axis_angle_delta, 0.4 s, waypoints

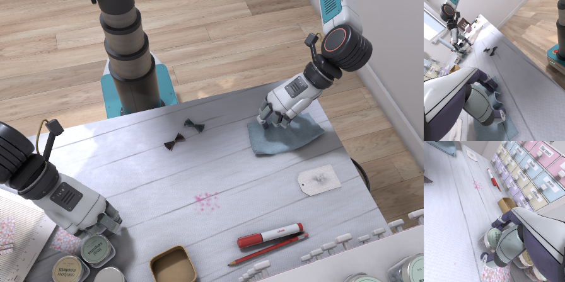R 600 -134 779, 0 0 -100, 71 71 0, 63, tips 15 8 122, 24 87 123, 6 87 123, -9 31 79, -18 32 70. L 479 298 765, 6 1 -100, -11 99 0, 49, tips 15 -16 122, 24 -81 123, 6 -79 122, -9 -32 78, -18 -31 69. Camera 823 -4 1405, -45 18 -88, 30 95 5

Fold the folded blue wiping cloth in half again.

right position: 0.0 0.0 0.0; gripper: 6.3; thumb: 0.0 0.0 0.0; index: 0.0 0.0 0.0; middle: 0.0 0.0 0.0; ring: 0.0 -0.1 -0.1; little: 0.1 0.0 0.0
left position: -0.1 -0.3 -0.5; rotation: 0.42 0.89 -0.18 0.3; gripper: 7.1; thumb: 0.0 1.5 0.0; index: 0.0 -1.0 -0.1; middle: 0.0 -1.4 0.0; ring: 0.0 0.0 0.0; little: 0.0 -0.1 0.1
